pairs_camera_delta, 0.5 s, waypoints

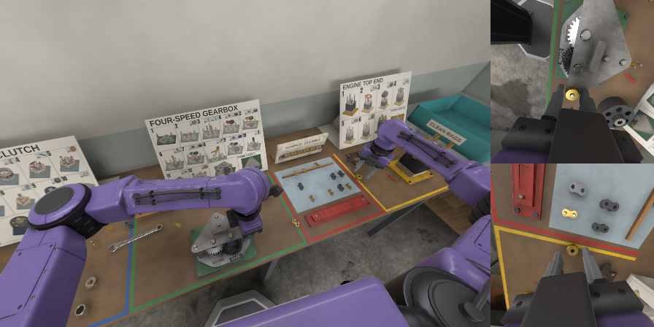R 488 35 751, 0 66 75, -70 -54 48, 39. L 2 186 516, 0 65 76, -34 -71 61, 33. Base. Camera 632, 0 -66 -75

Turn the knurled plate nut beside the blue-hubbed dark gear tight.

R: position x=+0 y=+0 z=+0 rotation rx=+0.0 ry=+0.1 rz=+0.3 | L: position x=+0 y=+0 z=+0 rotation rx=+0.0 ry=-49.7 rz=-57.2 | base forward=+0 left=+0 turn_left=+0.0
